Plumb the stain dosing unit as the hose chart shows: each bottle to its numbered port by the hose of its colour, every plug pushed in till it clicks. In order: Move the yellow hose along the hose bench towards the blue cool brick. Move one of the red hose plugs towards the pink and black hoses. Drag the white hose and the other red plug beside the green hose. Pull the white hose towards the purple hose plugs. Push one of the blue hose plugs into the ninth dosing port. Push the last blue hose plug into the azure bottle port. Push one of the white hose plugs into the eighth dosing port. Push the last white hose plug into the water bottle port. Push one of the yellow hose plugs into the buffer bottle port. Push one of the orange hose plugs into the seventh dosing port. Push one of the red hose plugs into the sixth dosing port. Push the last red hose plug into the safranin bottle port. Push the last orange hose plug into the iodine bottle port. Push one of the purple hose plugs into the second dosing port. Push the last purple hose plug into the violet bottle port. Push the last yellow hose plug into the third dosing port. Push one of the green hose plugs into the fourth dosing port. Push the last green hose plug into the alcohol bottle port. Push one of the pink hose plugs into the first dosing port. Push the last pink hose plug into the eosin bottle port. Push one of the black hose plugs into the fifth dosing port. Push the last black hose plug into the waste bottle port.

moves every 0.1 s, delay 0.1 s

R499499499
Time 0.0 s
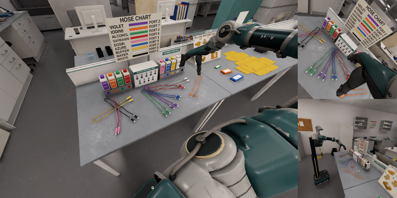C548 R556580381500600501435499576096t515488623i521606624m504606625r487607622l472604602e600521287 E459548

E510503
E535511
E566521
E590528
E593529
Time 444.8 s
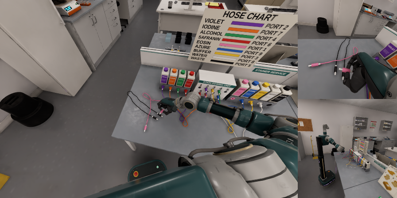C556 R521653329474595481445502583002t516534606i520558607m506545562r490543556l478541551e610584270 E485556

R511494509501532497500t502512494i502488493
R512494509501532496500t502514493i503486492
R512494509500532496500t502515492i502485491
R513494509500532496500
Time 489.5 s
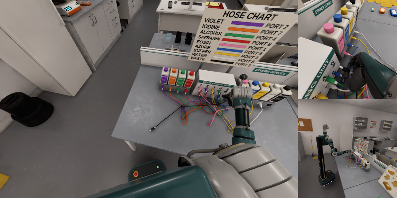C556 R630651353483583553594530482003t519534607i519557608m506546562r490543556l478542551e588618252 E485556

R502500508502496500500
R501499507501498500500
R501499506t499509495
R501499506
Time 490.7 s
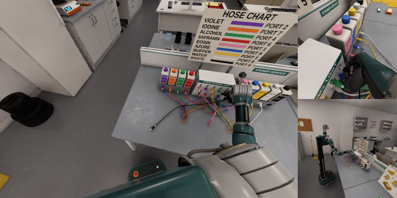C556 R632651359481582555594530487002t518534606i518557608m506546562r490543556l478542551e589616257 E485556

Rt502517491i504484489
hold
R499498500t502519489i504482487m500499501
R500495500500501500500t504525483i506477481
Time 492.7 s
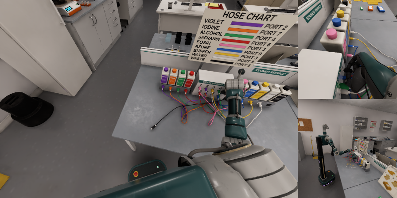C556 R633650362497582557587530461000t512536605i518558608m506545563r490543556l478542551e586617266 E485556

R501496502506497498500
R501496502505497498500
hold
hold
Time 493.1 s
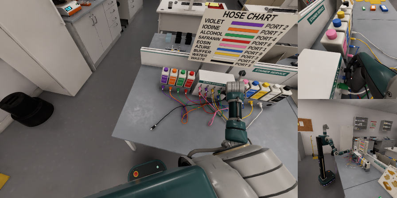C556 R633650361496579561589531466000t513536606i518558608m506545563r490543556l478542551e585618262 E485556

R500496503501500500500
hold
hold
R501495504498500500500
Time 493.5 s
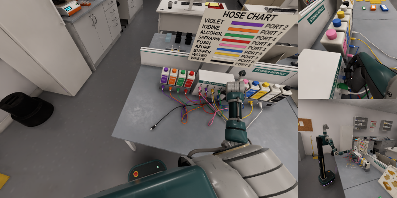C556 R633650361496579561589531466000t513536606i518558608m506545563r490543556l478542551e585618262 E485556

R501495505496501501500
R501494507497502501500
R501495509499503500500
R502495509
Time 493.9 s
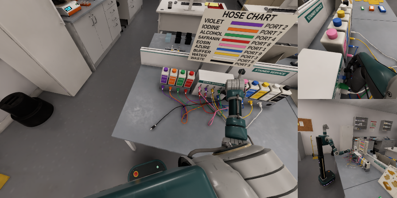C556 R633650362496582557587531462000t512536605i518558608m506545563r490543556l478542551e586617265 E485556

R503496510
hold
R501495508
R500494506
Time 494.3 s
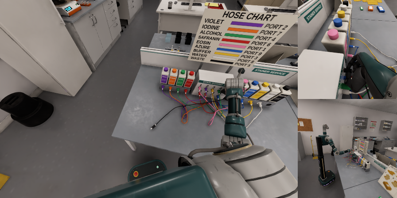C556 R633650363497582557587530461000t512536605i518558608m506545563r490543556l478542551e586617267 E485556

R500493506
R500494506
R499495507
R500496506
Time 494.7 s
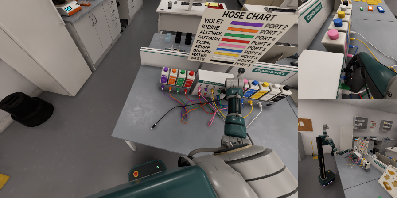C556 R633649363497582556587530461000t512536606i518558608m506545563r490543556l478542551e585617267 E485556

R501496506
R502496506
R503496505
R502496503504498499500
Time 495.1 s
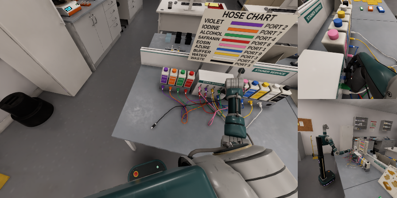C556 R633649363497582557587530461000t512536606i518558608m506545563r490543556l478542551e586617267 E485556

R501496501507497498500
R500496500
R500496501503499499500
Rt508526481i506474480
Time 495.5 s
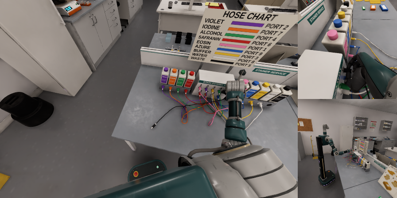C556 R633649362496579561588531465000t513536606i519558608m506545563r490543556l478542551e585618263 E485556

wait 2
R500497501t505514492i503485491
R499498500t501500500i500499500
Rt500499500i500501500
R499499500t500498500i500502500
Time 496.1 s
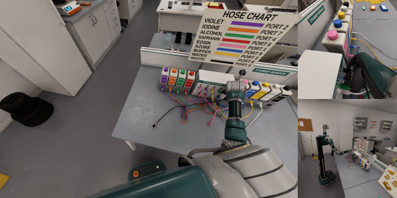C556 R633649362497579561588531465001t513536606i518558609m506545563r490543556l478542551e585618263 E485556

Rt500498499i500502499
R499499498t500497499i500502499
R498490494500498500500t502492500i499507499m500499504r500498504l500499503
R494481490500495500500t503494501i499506500m500499507r500499504
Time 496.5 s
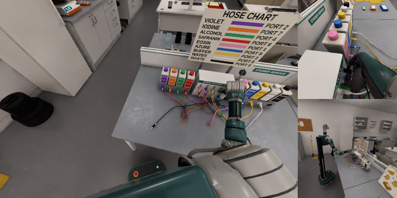C556 R633649362496579562589531465005t512533605i518561608m506545563r490543556l478542551e585618263 E485556

R479478485499487499500t504497501m500498507r500498507l501498506e509498478
R462482482498478498500i500501500m500500506e509499468
R451487481498472497500m500500504r500500503l500500503e508499463
R449492482499469497500m500501503r500500502l500500502
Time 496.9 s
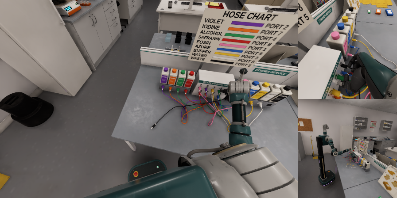C556 R625642357487580559594529481012t516527606i517566608m506543571r490541563l479539557e587618254 E485556

R451495483499467496500r500500502l500500502
R453497484499467496500t501500500
R454498485500467497500r500500502
R455499485500467497500e513487475
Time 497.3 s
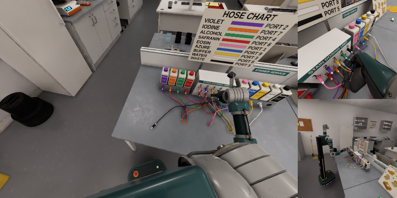C556 R605640350468582547595524522013t517527606i518566608m506544574r490541565l478539559e590617241 E485556

R456499485501467497500e515484478
R456499485501467496500
R455499486501467497500
R455500486501467497500
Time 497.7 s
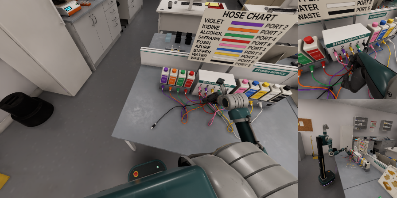C556 R586639344455584530576519562013t517527606i518567608m506544574r490541566l479539559e595612232 E485556

R455500486502468497500
R455499486503468497500
R455499486503467498500
R455499487503467498500
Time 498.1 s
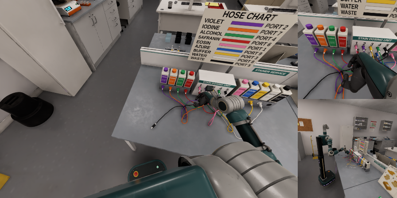C556 R568640338450586510542514590013t517527606i518567608m506544574r490541566l479539559e600605230 E485556

R455500487503468498500
R454500487503468499500
R454502486503468499500
R453505486504468500500
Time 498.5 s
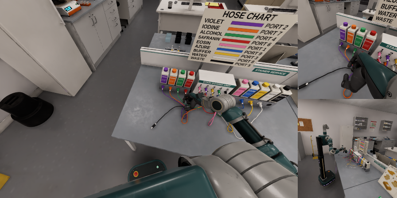C556 R550640332452587490498510599013t518527606i518567608m506544574r490541566l479539559e606599236 E485556

R452511486504468500500
R450518486504468500500
R450528486504470501500
R452536486503474501500
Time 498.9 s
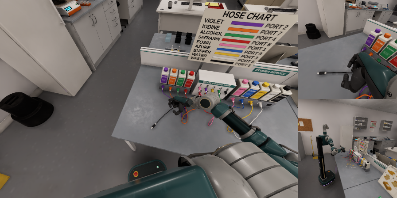C556 R531644325461589475455505589013t518527606i518567608m506544574r490541566l479539559e608598248 E485556

R462538488502480501500
R474533491502487501500
R487521495501494501500
R495508498501498500500
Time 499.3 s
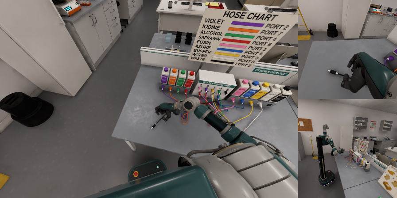C556 R517658320469589467430502572013t518527606i518567608m506544574r490541566l479539559e600607256 E485556

hold
hold
hold
R491507490500499500500
R484514481
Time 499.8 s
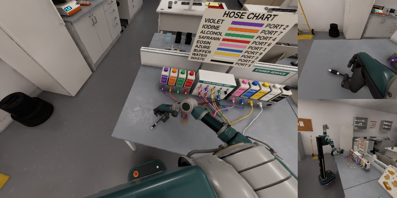C556 R515660320469589467429501570013t518527606i518567608m506544574r490541566l479539559e598609256 E485556

R481518478499498500500
R485517482
R490516489500499500500
R495516494
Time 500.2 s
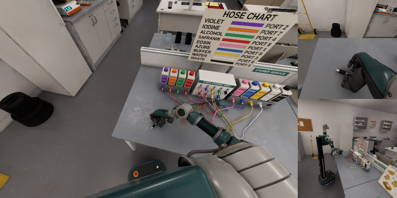C556 R509667313470589466428502569013t518527606i518567608m506544574r490541566l479539559e595612253 E485556

R498514497
R499512498
R499507499
hold
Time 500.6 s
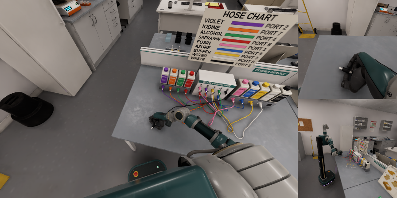C556 R508673312470589466427502569013t518527606i518567608m506544574r490541566l479539559e593614252 E485556

hold
Rt499501500
hold
Ri499500501
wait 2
Rt500505500i500495500
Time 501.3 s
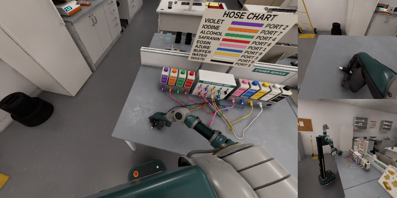C556 R508673312470589466427501569012t517528606i517566607m506544574r490541566l479539559e593614252 E485556

hold
hold
Ri501496500
Ri501496501
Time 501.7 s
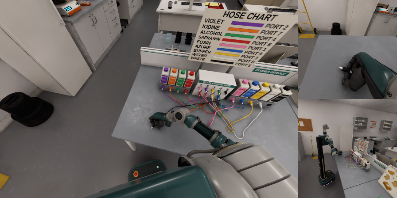C556 R508673312470589466427501569005t518532606i518561607m506544574r490541566l479539559e593614252 E485556

Rt499502501i500496501
Rt500501499i500498499
R500502498t500509495i501491495m500500498r500500497l500500498
Rt502515492i503486492m500500497
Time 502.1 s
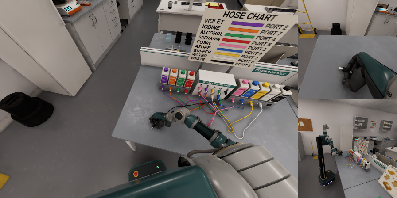C556 R508673312470589466427501569003t518533606i518558607m506544574r490541566l479539559e593614252 E485556

Rt502517491i503485491m500500497r500500497l501500497
R500499498t502516492m500500497r500500497
R500494498m500500497r500500497l501501498
R499487499t501514493i502487493m500500497r500500497l501501498
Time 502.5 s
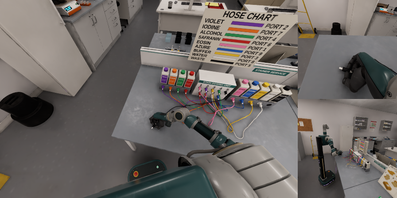C556 R508673312470589466427502569001t518535605i519557607m507544570r490541562l479540556e593614252 E485556

R499479500t501509495i501491495m500500497r500500497l500500498
R499474500t501506497i500493497m500500497l500500498
R500471499m500500497r500501497l500500498e507493502
R500476498t501507497m500500497l500501498
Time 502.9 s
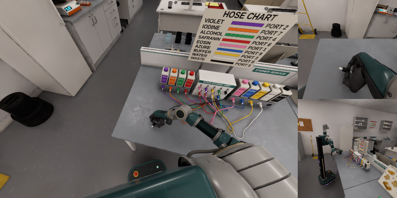C556 R508664312470589466427502569001t518534606i518557607m507544566r490541559l479540553e595612253 E485556

R499487498m500501498
Rm500501498r499501498l500501499
hold
hold
hold
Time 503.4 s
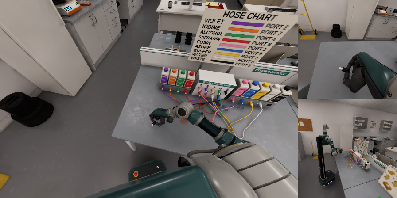C556 R508660312470589466427502569002t517534606i518558608m507545563r490542556l478541551e597611253 E485556

B499499500
B497494500
B493487500
B489480501
B485473501
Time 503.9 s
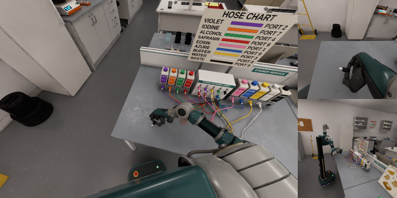C556 R509660312470589466427502569002t517534606i518558608m507545563r490542556l478541551e598611253 E485556

B482467501
B479462501
B477458501
B475453501
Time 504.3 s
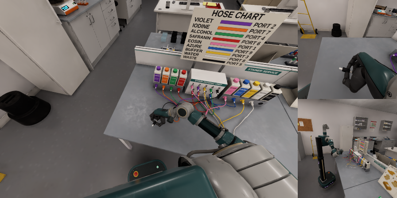C556 R509660312470589466427502569002t517534606i518558608m507545563r490542556l478541551e597611253 E485556

B473450501
B471448502
B470446502
B470445502
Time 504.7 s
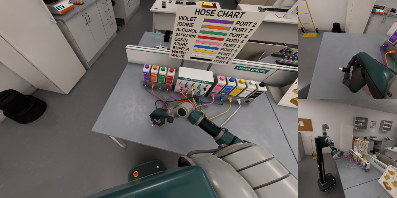C556 R508660312470589466427502569002t517534606i518558608m507545563r490542556l478541551e597611253 E485556

B471446501
B472448501
B473450501
B474453502
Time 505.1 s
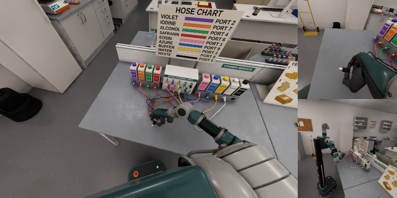C556 R508660312470589466427502569002t517534606i518558608m507545563r490542556l478541551e596611253 E485556

B476457502
B479462501
B482467501
B485473501
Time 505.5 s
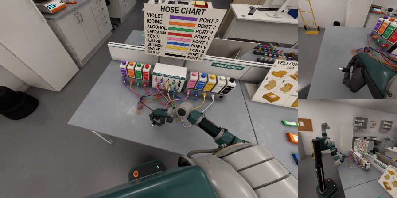C556 R508660312470589466427502569002t517534606i518558608m507545563r490542556l478541551e596611253 E485556

B489479501
B492486500
hold
hold
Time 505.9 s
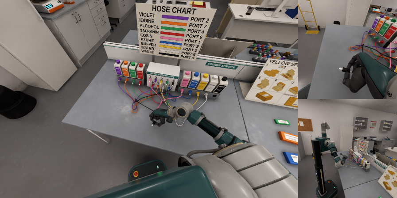C556 R507660312470589466427502569002t517534606i518558608m507545563r490542556l478541551e596611253 E485556

hold
hold
hold
hold
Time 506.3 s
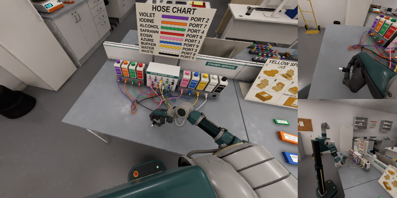C556 R508660312470589466427502569002t517534606i518558608m507545563r490542556l478541551e597611253 E485556

hold
hold
hold
R519492505500511500500
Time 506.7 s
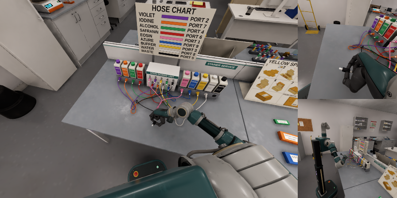C556 R508660312470589466427502569002t517534606i518558608m507545563r490542556l478541551e597611253 E485556

R539484510500523500500
R551483512500530500500e523476460
R548488510500531501500t502510495i502490495r500501500e511485455
R545493510500532501500t502511494i502489494e499495452
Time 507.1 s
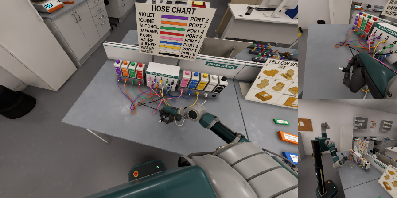C556 R523655316461589476452502587002t517534606i518558608m507545562r490542556l478541551e603604244 E485556

R543495509500533500500t502513493i503488493
R542497508500533500500t502515492i503486492
R541499507500533500500t502516491i503485491
R541500508500533500500t502517491
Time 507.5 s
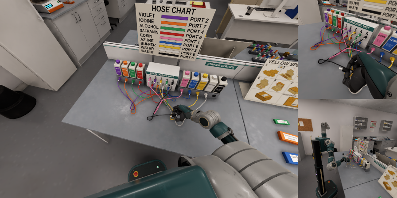C556 R540653321453588496495501600001t517534606i519557607m507545562r490543556l478542551e600605225 E485556

R540501508500533499500
R540501508500533499500
R540500508501533499500
R540500508501533500500
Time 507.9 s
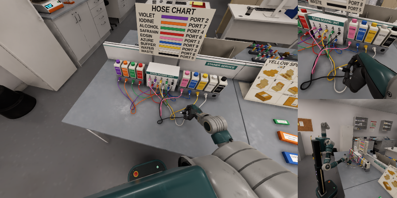C556 R557653325457588517539501592001t517535606i519557608m507545562r490543556l478542551e585613213 E485556

R539500508500533500500
R538501509500534500500e464523510
R538501509500534500500e483515515
R540501510500533499500e490513520
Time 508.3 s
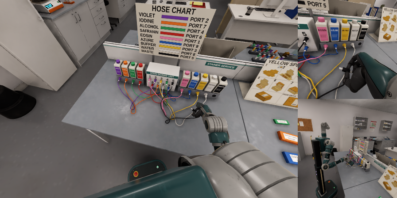C556 R574653329469588536576501565001t517535606i519557608m507545562r490543556l478542551e568623212 E485556

R540501510500533499500e492513526
R540502512500533500500e492513532
R542503514500533500500e489515540
R545505519500533499500e486516550
